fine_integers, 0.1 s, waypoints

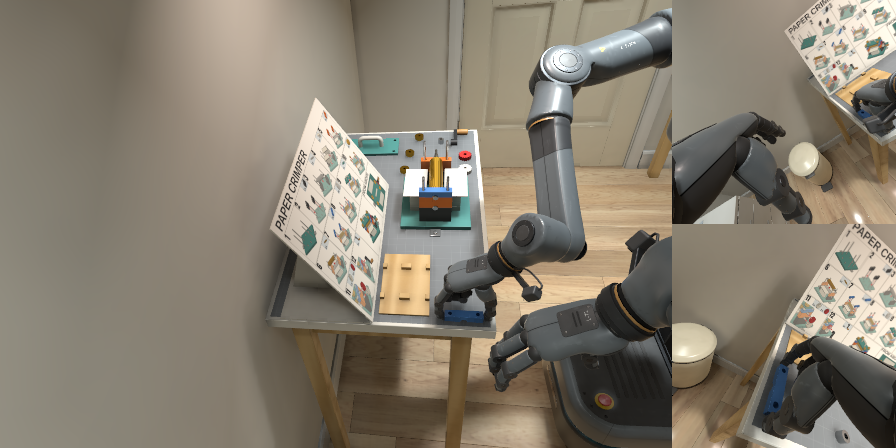R 556 220 816, 2 7 -100, 99 -17 1, 48, tips 16 3 123, 27 90 125, 6 44 75, -13 40 67. L 479 427 998, 0 0 -100, -100 -1 0, 96, tips 17 13 122, 29 -106 123, 6 -107 125, -18 -107 121. Base. Camera 641 777 1609, 17 -70 -69, -99 -10 -14
55623,21979,81562,-23712,-19978,-896,4766,1648,252,12333,2747,8950,12454,560,4386,7489,-1307,3992,6693,47855,42677,99765,22318,-22043,26,9600,1686,1266,12195,2906,-10599,12349,560,-10691,12459,-1799,-10702,12099,0,0,0

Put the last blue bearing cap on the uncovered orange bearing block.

55643,21976,81636,-23712,-19977,-897,3107,1724,1374,12423,2636,7828,12545,560,4386,7189,-1307,3992,6393,47851,42655,99778,22215,-22215,7,9600,1684,1265,12195,2906,-10599,12349,560,-10691,12459,-1799,-10702,12099,-49,0,0
